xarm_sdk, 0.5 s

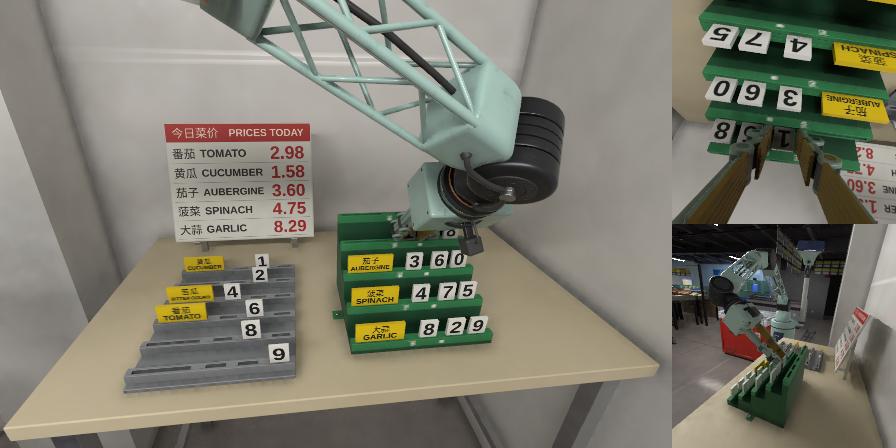R 1012 366 166, 0 77 -64, -100 0 0, 39. Base. Camera 783 -219 456, 11 90 -41, 99 -12 1
arm.set_servo_cartesian([1012.1, 366.5, 165.9, 179.8, 50.4, -90.0])
arm.set_gripper_position(188)
base.move(0.0, 0.0, 0.0)

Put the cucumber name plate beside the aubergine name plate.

arm.set_servo_cartesian([1010.6, 365.9, 197.6, 180.3, 50.0, -89.3])
base.move(0.1, 0.0, 0.0)
